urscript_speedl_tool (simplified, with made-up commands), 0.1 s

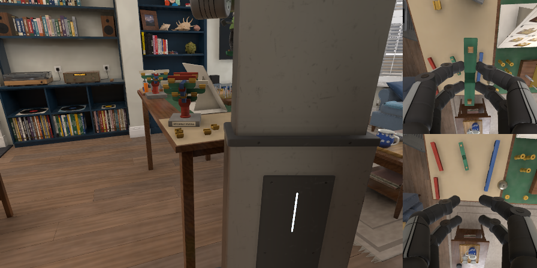R 396 -9 1246, 0 100 0, -41 0 91, 28, tips 18 -22 147, 18 22 146, -18 22 146, -18 -22 146. L 177 -1 1222, 0 100 0, -28 0 96, 13, tips 18 14 146, 18 -15 146, -18 -14 146, -18 15 146. Base. Camera 1158, 0 33 94, 100 1 0

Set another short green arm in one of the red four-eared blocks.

right: speedl(in_tool([0.000, 0.000, 0.000, 0.00, 0.00, 0.00]), a=5)
right: rq_move(198)
right: set_thumb([0.000, 0.000, 0.000])
right: set_index([0.000, 0.000, 0.000])
right: set_middle([0.000, 0.000, 0.000])
right: set_ring([0.000, 0.000, 0.000])
left: speedl(in_tool([0.000, 0.000, 0.000, 0.00, 0.00, 0.00]), a=5)
left: rq_move(254)
left: set_thumb([0.000, 0.000, 0.000])
left: set_index([0.000, 0.000, 0.000])
left: set_middle([0.000, 0.000, 0.000])
left: set_ring([0.000, 0.000, 0.000])
set_base([-0.185, -0.024, 0.57])
